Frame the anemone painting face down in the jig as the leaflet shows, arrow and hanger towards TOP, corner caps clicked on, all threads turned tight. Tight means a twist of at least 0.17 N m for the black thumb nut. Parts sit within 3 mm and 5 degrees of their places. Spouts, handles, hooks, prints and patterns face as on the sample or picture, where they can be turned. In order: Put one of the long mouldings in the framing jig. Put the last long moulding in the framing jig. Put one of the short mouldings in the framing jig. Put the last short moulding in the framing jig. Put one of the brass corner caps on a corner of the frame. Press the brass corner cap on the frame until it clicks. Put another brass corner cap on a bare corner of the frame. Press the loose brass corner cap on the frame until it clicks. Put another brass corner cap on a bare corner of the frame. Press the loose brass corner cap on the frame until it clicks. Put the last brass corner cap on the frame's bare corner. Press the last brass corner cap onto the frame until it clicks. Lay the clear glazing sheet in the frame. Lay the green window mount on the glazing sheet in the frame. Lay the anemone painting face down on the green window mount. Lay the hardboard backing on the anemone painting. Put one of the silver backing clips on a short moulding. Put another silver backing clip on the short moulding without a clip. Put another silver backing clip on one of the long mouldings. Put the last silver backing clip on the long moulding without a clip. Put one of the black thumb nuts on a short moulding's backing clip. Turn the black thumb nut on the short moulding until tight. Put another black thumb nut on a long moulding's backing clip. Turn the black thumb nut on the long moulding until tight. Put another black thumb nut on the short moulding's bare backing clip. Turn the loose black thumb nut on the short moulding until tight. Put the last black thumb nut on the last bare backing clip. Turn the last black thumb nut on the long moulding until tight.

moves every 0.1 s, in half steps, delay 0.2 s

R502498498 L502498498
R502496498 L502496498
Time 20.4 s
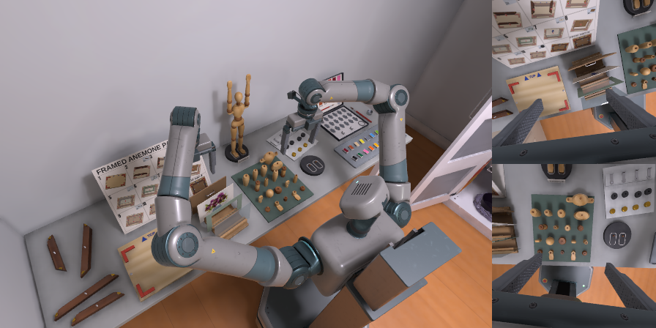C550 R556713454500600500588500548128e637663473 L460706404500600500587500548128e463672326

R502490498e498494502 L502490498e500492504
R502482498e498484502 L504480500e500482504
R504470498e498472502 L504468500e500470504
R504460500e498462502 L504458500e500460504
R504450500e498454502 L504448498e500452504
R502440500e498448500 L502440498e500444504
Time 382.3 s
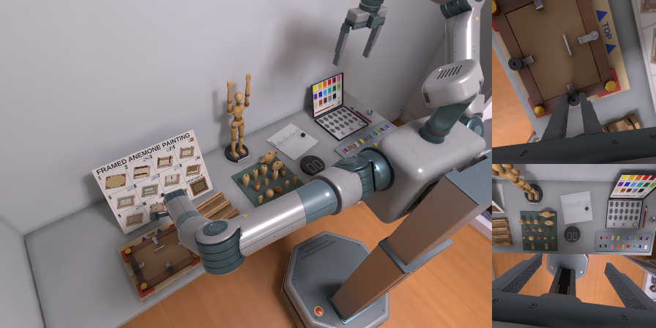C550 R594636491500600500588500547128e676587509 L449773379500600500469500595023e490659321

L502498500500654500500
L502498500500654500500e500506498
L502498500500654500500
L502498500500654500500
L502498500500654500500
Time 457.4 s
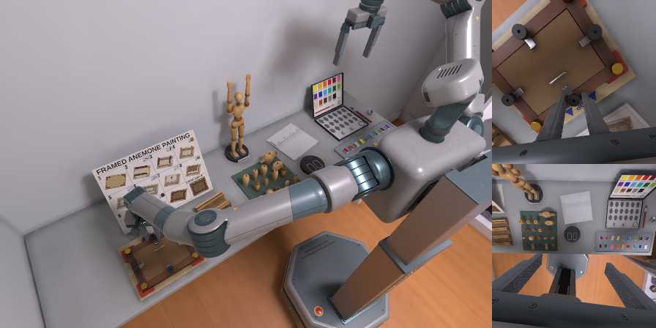C550 R594636491500600500588500547128e676587509 L416773380500600500401500486033e482673336

hold
L502498500500508500500
L502498500500546500500
L504498500500590500500
L504498500500626500500
L504498500500644500500
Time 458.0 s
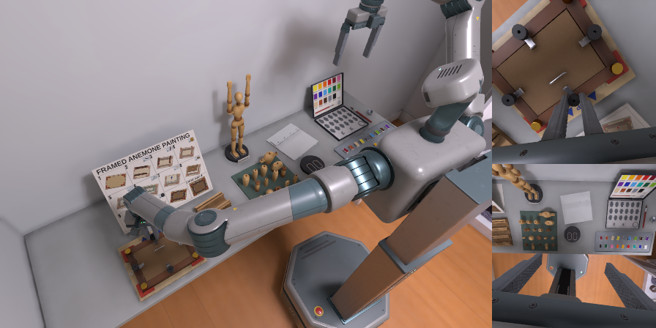C550 R594636491500600500588500547128e676587509 L416773380500600500400500491023e482673337

L504498500500650500500
L504498500500652500500
L502498500500652500500
L502498500500652500500
L502498498500652500500
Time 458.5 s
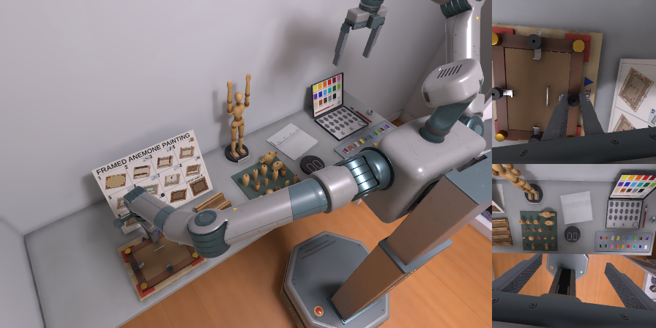C550 R594636491500600500588500547128e676587509 L416773380500600500432500573023e482673336

L502498498500652500500e498500506
L502498500500652500500
L502498500500652500500
L502498500500652500500
L502498500500652500500
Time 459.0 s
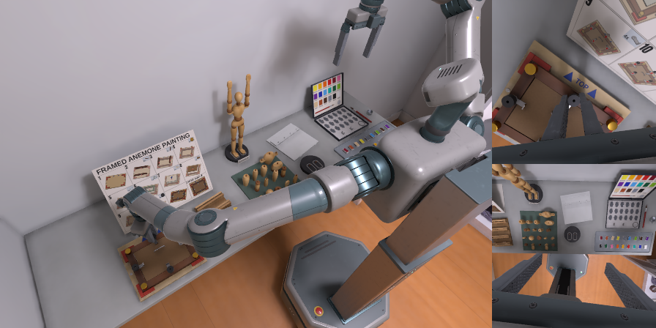C550 R594636491500600500588500547128e676587509 L416773380500600500526500596023e482673337

L502498498500652500500
L502498498500652500500
L502498498500654500500
L502498498500654500500
L502498498500652500500
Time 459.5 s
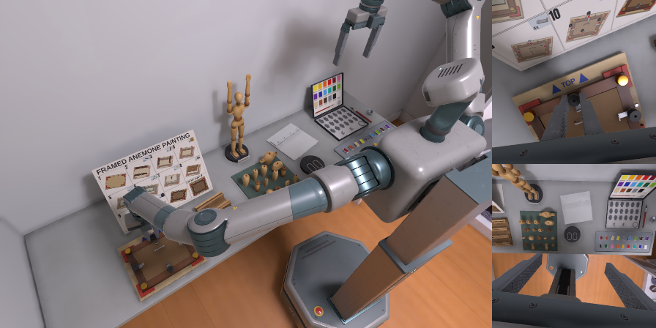C550 R594636491500600500588500547128e676586509 L416773380500600500596500528023e482673337

L502498498500652500500
L502498500500652500500
L502498500500646500500
L502498500502608500500
L502498500502566500500
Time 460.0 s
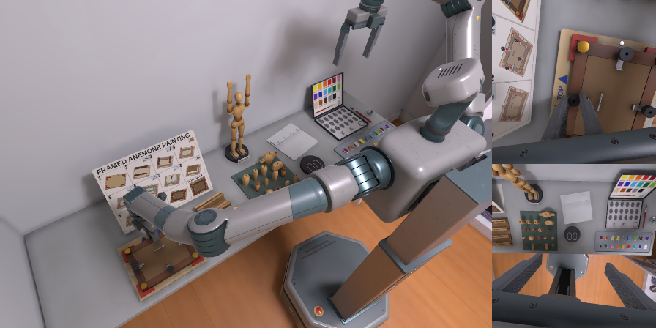C550 R595636491500600500588500547128e676586509 L416773380500600500574499433023e482673337

hold
hold
hold
hold
L502498500500502502511
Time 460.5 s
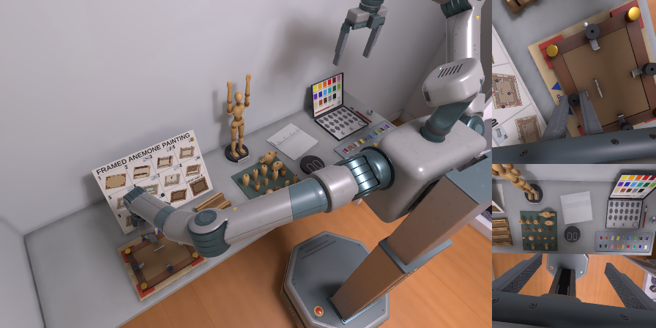C550 R594636491500600500588500547128e676586509 L416773380500600500536500407023e482673337

hold
hold
hold
hold
hold
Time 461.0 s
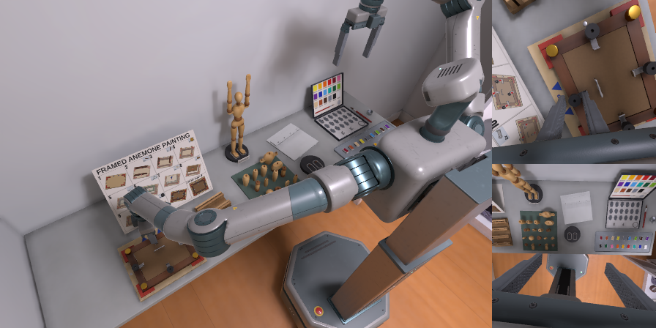C550 R594636491501600500588500547128e676586509 L416774380500600500535500406034e482673337

hold
hold
L502496498
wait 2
L502476498
L506452496500500500510
L523424494
L541406487500500500519
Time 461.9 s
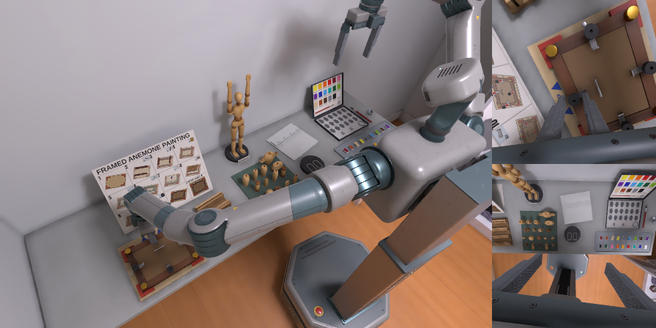C550 R594636491500600500588500547128e676586509 L416772380500600500535500406034e482673336

L560398480e524402450
L570400479500500498506e530402450
L566414481
L553434484
L535458489
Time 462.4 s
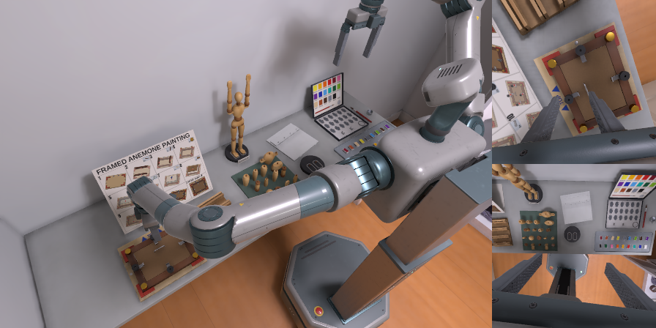C550 R595636491500600500588500547128e676587509 L425755378499600500535500406060e486657329

hold
hold
hold
hold
hold
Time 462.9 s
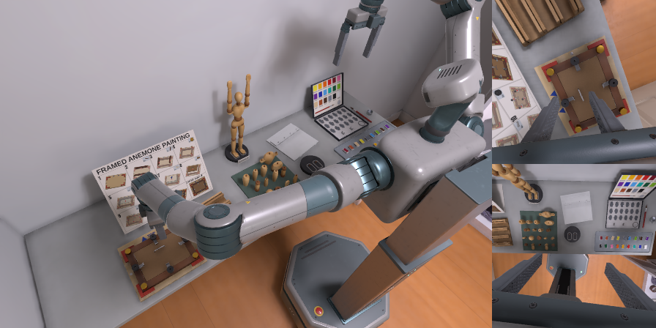C550 R594636491500600500588500547128e676587509 L430749376500600500535500406060e489648325

hold
hold
hold
hold
hold
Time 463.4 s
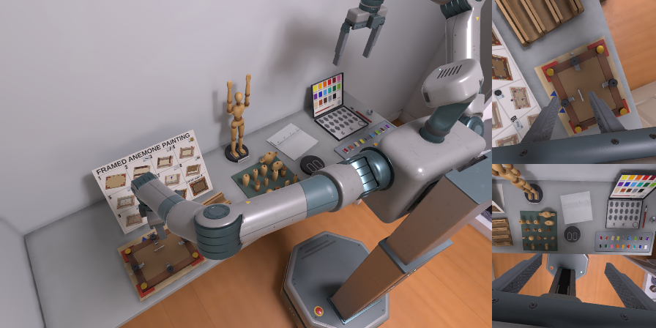C550 R594636491500600500588500547128e676587509 L430749376501600500535500406060e489648324

hold
hold
hold
hold
hold
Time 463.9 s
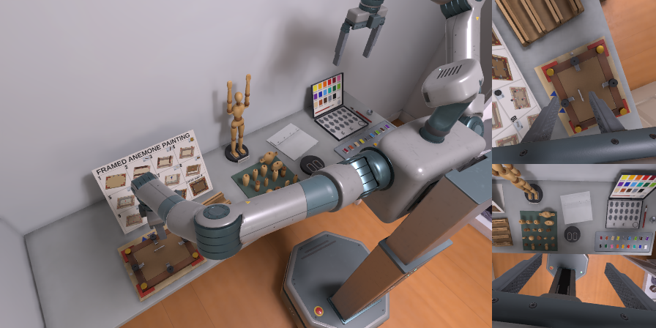C550 R594636491500600500588500547128e676587509 L430749376501600500535500406060e489648325

done
